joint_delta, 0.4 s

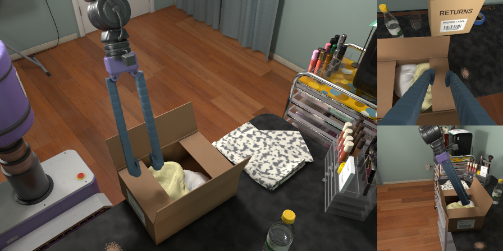R joints 63 36 114 -64 22 103, 261 -743 222, -14 -45 -88, -96 28 1, 34. Torso joints 205. Camera -23 -1268 949, 46 55 -70, 77 -64 1

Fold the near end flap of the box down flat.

R487444501611537393563
